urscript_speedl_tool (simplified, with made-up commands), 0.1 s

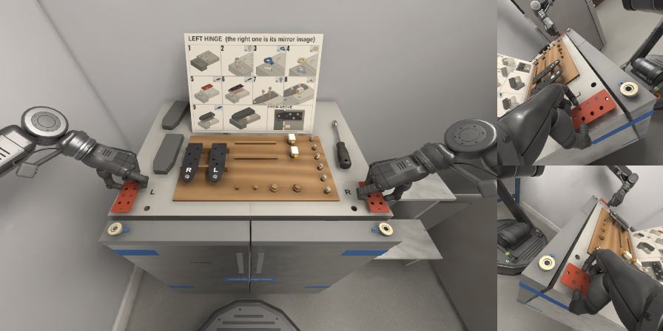R 329 460 274, -2 100 -4, -100 -2 0, 26, tips 16 19 107, 16 74 108, 6 45 63, -10 42 56, -22 42 51. L -320 459 309, 3 100 -6, -100 3 1, 26, tips 16 -19 107, 16 -74 108, 6 -45 63, -10 -43 56, -22 -42 51. Base. Head 0 43. Camera 465, 0 76 65, 100 0 0

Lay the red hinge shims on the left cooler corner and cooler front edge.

right: speedl(in_tool([0.003, 0.001, 0.013, 0.00, 0.00, 0.00]), a=5)
right: rq_move(227)
right: set_thumb([0.000, 0.000, 0.000])
right: set_index([0.000, 0.000, 0.000])
right: set_middle([0.000, 0.000, 0.000])
right: set_ring([0.000, 0.000, 0.000])
right: set_little([0.000, 0.000, 0.000])
left: speedl(in_tool([0.002, -0.004, 0.011, 0.00, 0.00, 0.00]), a=5)
left: rq_move(228)
left: set_thumb([0.000, 0.000, 0.000])
left: set_index([0.000, 0.000, 0.000])
left: set_middle([0.000, 0.000, 0.000])
left: set_ring([0.000, 0.000, 0.000])
left: set_little([0.000, 0.000, 0.000])
set_base([0.000, 0.000, 0.00])
set_head([0.00, 0.00])
